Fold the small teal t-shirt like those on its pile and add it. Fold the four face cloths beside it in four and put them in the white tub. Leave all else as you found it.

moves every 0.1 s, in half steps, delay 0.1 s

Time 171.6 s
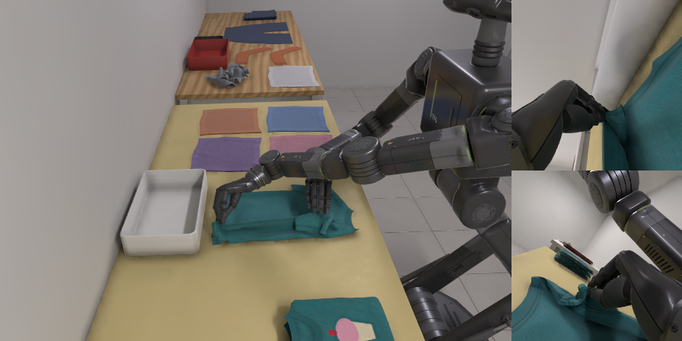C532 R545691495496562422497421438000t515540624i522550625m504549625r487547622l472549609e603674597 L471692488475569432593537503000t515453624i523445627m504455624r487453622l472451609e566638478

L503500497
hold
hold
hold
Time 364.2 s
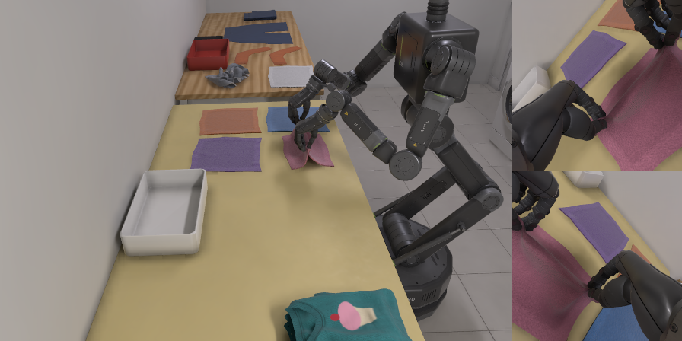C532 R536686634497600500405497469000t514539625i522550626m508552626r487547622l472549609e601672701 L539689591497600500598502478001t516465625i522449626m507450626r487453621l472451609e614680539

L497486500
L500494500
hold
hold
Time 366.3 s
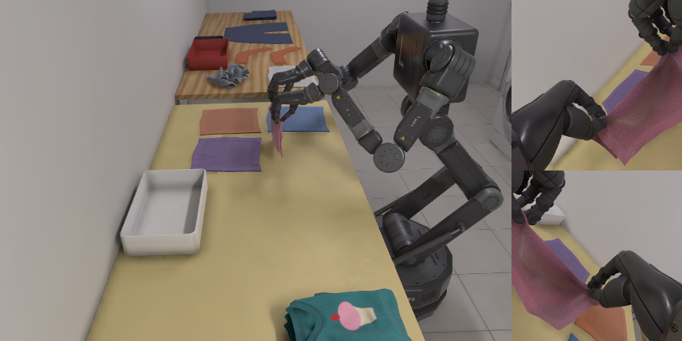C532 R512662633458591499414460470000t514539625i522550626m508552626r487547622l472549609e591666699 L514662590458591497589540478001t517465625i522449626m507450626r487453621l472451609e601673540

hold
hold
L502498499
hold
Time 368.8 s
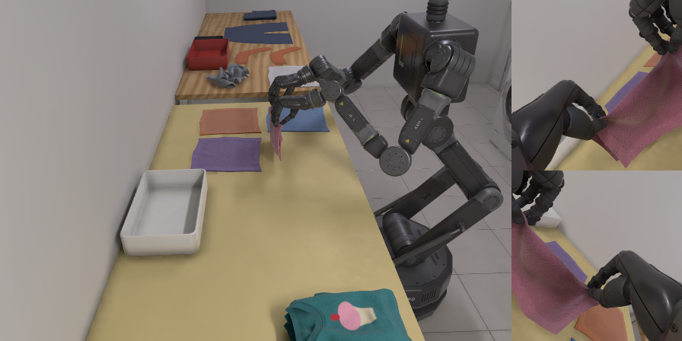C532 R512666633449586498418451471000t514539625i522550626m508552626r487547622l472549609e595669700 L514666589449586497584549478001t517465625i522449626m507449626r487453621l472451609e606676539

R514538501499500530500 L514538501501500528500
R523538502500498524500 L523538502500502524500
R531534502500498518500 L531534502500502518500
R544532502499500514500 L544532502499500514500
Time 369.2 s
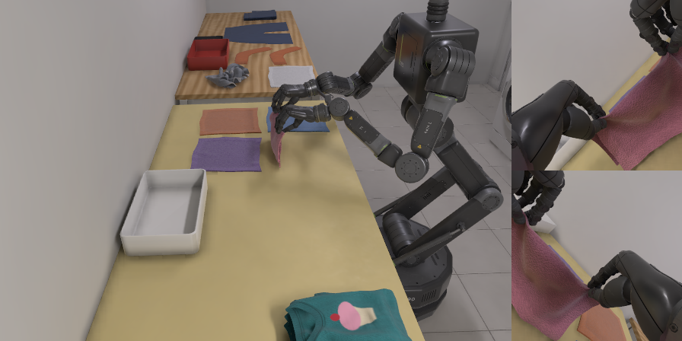C532 R514672633436577497427438471000t514539625i522550626m508552626r487547622l472549609e607675702 L516672590436577497575562478001t517464625i522448626m507449627r487453621l472451609e620681538

R555534503499500511500 L555532500499500511500e577516500
R559532502499500508500 L559532502499500508500e577512500
R557532502500500506500 L557534502501500507500e575508502
R552532503501500504500e558510506 L552532503
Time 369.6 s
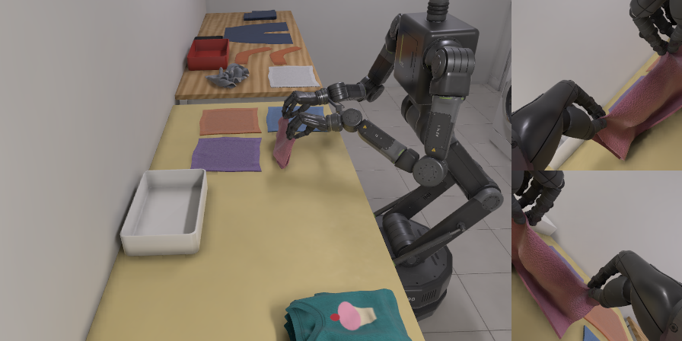C532 R526680633429571496433432471000t514539625i522550626m508552627r487547622l472549609e621680703 L527680590430571497570568477000t517464625i522448626m507449627r487453621l472451609e635685538

R549534502500500503500e556508507 L551532501500500503500
R549534502e556506504 L549534502
R548534501e558504500 L548534501
R548536501501500502500e557502502 L547536502
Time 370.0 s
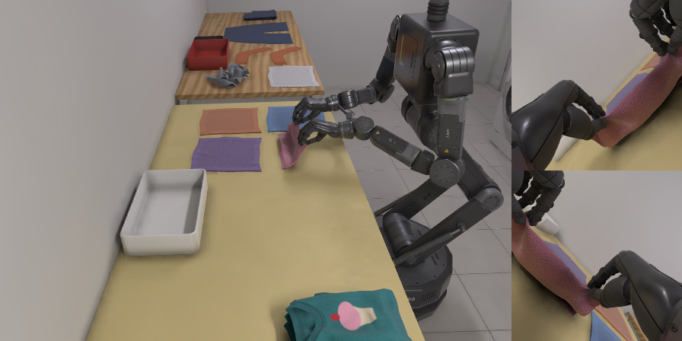C532 R536686634428570496434431471000t514539625i522550626m508552627r487547622l472549609e633682705 L538686591428570497568569477000t517464625i522448626m507449627r487453621l472451609e648686539

R545538501e554500501 L545536501
R539536503 L540536500
R531532502 L533532501
R524526500 L524526500
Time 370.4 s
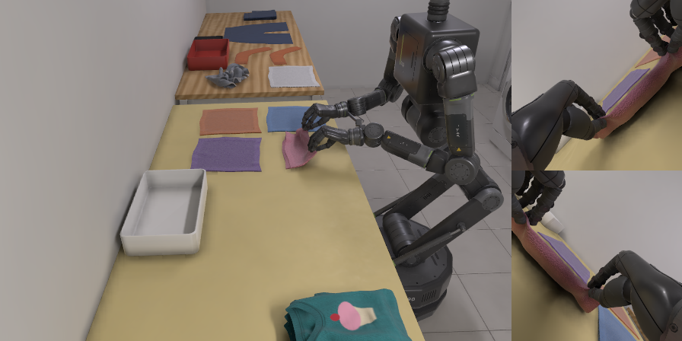C532 R545693634428569497435430471000t514539625i522550626m508552627r487547622l472549609e644682705 L547693591428570497568569477000t517464625i522448626m507449627r487453621l472451609e661685542

R518520500 L517520501
R508510501 L510512499
hold
R497500500
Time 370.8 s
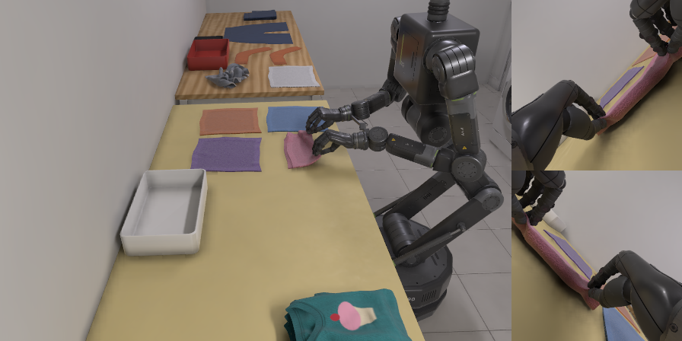C532 R548697635428569497435430471000t514539625i522550626m508552627r487547622l472549609e649681705 L550697591428570497568569477000t517464625i522448626m507449627r487453621l472451609e667684545

hold
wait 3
R494500500 L494500500
hold
hold
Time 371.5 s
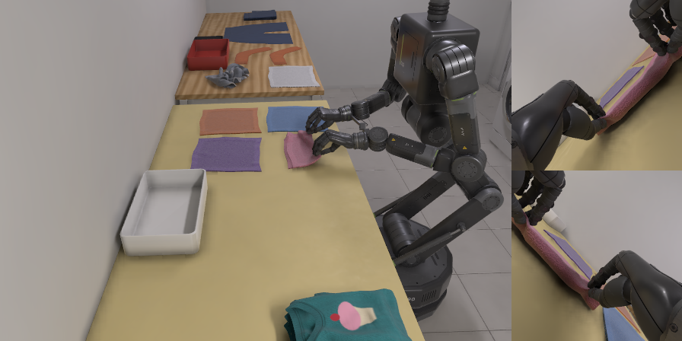C532 R548697635428569497435430471000t514539625i522550626m508552627r487547622l472549609e649682704 L550697591428570497568569477000t517464625i522448626m507449627r487453621l472451609e667684545

hold
hold
R498498501499502493500 L496496498500498494500
R496498501500502484500 L496496498502498487500
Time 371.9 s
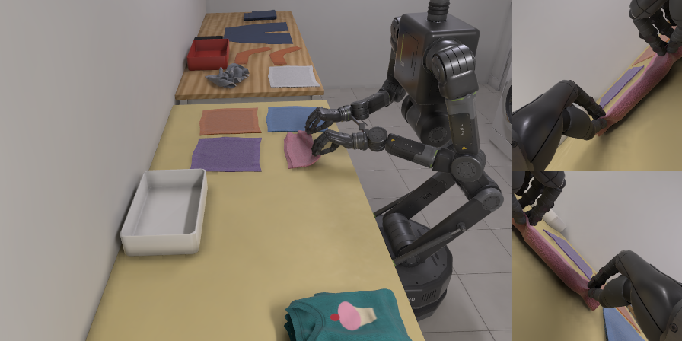C532 R548697634428569497435430471000t514539625i522550626m508552627r487547622l472549609e649682704 L550697591428570497568569477000t517464625i522448626m507449627r487453621l472451609e667684545

R494496500500500479500 L494496500502500480500
R494496500501500473500 L496498501501500473500
R497496500501500470500 L494496500501500470500
R497496500501500467500 L497496500501500467500
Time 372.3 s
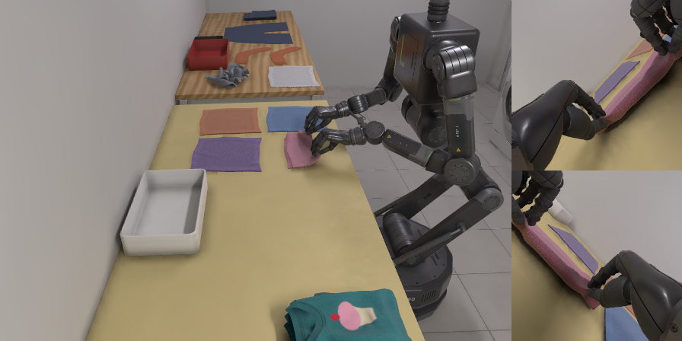C532 R547697635440580497424442472000t514539625i522550626m508552626r487547622l472549609e643681706 L550697591440580497578558478001t517464625i522448626m507449627r487453621l472451609e660684540

R496496501501500467500 L496496498501500467500
R494494500501500467500 L496496501501500467500
R494496500503500466500 L494496500501500467500
R494496500501500467500e444494496 L494496500501500467500e439500499
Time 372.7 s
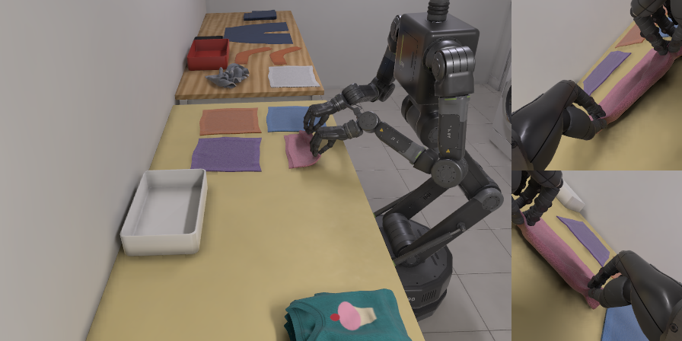C532 R548697635459591498413460471000t514539625i522550626m508552626r487547622l472549609e634681706 L550697591459591498589540479001t517465625i522449626m507450626r487453621l472451609e649685537

R497496500501500470500 L494496500501502470500
R497496500502500475500 L497496500501502473500
R497498500502500480500 L497496500502500480500
R497498500501500486500 L497498500501500486500
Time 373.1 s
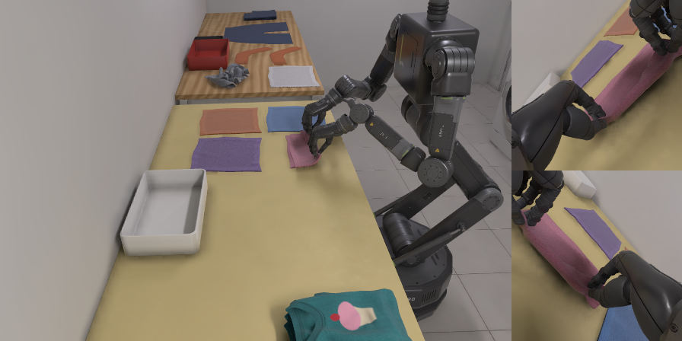C532 R548696634477597499407478471000t514539625i522550626m508552626r487547622l472549609e624680705 L550696591477597499595522478000t517465625i522449626m507450626r487453621l472451609e639685537

R498498501501500492500 L497498500501500492500
L499498498
hold
hold
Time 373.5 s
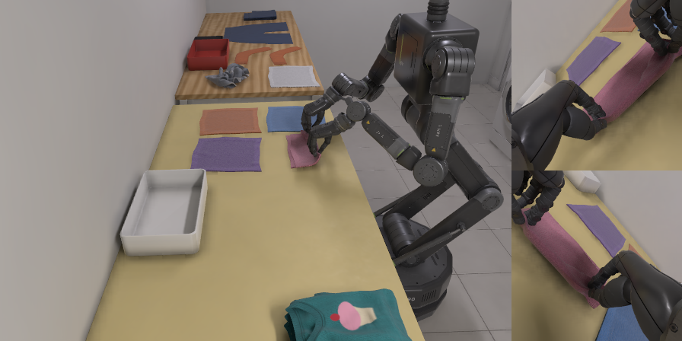C532 R548696635482598499406483470000t514539625i522550626m508552626r487547622l472549609e621680704 L550696591482598499596517478000t517465625i522449626m507450626r487453621l472451609e635685538

hold
Rt506540479 Lt503461481
Rt504529486i498487494m496493495r500506501l499505501 Lt502472487i498515493m497506495r500494501l499495501
Rt502505496i499505499m497505498r499514501l499512501 Lt499494497i499495500m497493499r500489501l499488501
Rt501488499i499515500m498513499r499523502l500519500 Lt498509500i499484500m498484500r500480501l500481500
Rt501484500i497519500m499513499r500516499 Lt498512500i497481499m499487499r500486500
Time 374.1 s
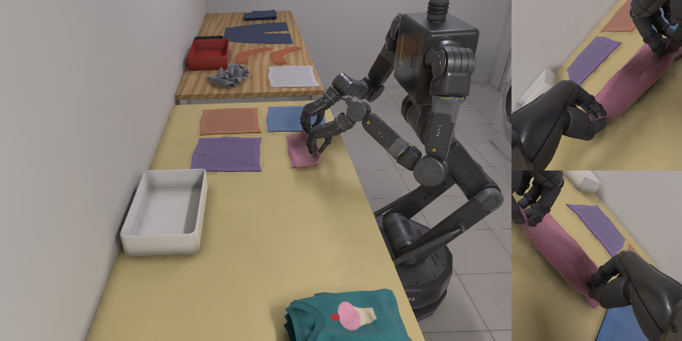C532 R548696635482598499406483471000t514539624i523553626m505555625r487555622l471557610e621680704 L550696591482598499596517478003t516464624i523446626m504445626r487446622l471443610e635685538

Rt501481501i498518499m499515500r501510499l501508499 Lt499515500i498483498m499485499r501492499l501492499
Rt500492500i499508499m499507500l501506499 Lt500507500i499493499m499493499r500494499l501494499
Rt500498500i500501499 Lt500502500i500499500m500497500
Rt500502500i500498500r500501500 Lt500499500r500496500
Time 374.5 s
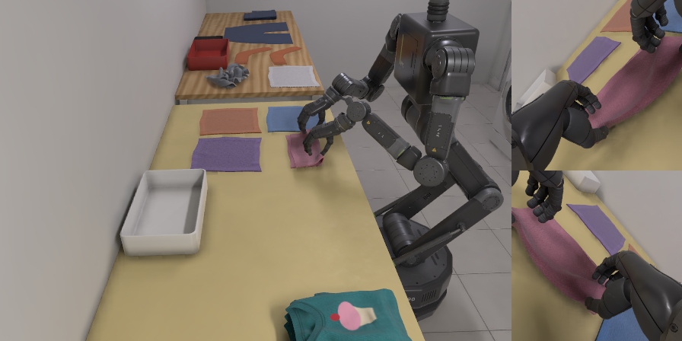C532 R548696635482598499406483470033t515523624i521571625m504570625r487569622l472570609e621680704 L550696591482598499596517478033t515477624i520429625m504430625r487433621l472430609e635685538

Ri500498501
Rm500499500
Li500501500
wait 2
R501482502499498496500t500494500i500506499m500506500r500506500l500506500 L501480502499502496500t500506500i500493500m500493500r500493500l500494500
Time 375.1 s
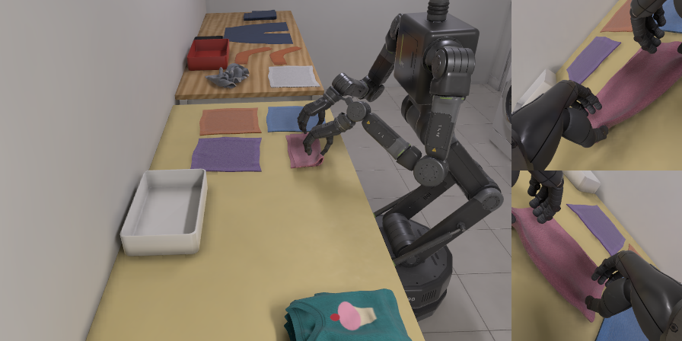C532 R548696635482598499406483470030t515524624i521569626m504569625r487570622l473572609e621680704 L550696591482598499596517478030t515476624i521431625m504431625r488430621l473428609e635685538

R504462505499498493500t500490500i500510499m500510500r500510500l500510500 L504462502499506493500t500512500i500488500m500488500r500488500l500488500
R502452509501500492500i500509500 L502454506498514491500i500488500m500488500r500489500
R498454513 L499458508498522491500m500493500r500493500l500493500
R492458518500502494500 L492462512496530493500
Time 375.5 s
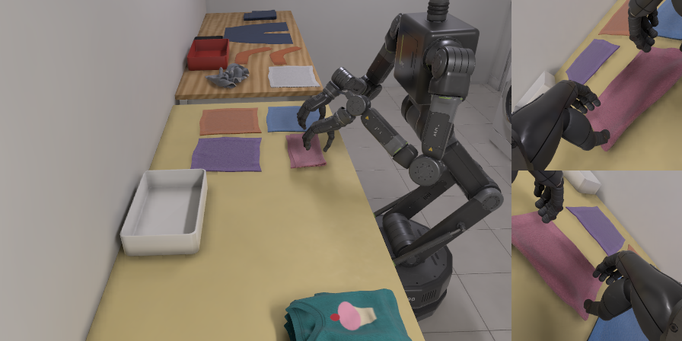C532 R549691636486599499406486470046t515517624i521577625m504577625r487578622l472580609e618679703 L551691592486599499596514474049t515485624i521421625m504421625r488420621l472418609e630684539

R488460523499504496500 L486464515496534493500
R483464530499504496500 L482468518498536491500
R482468531499504496500 L480474520498538491500
R480472533 L481478521499538493500
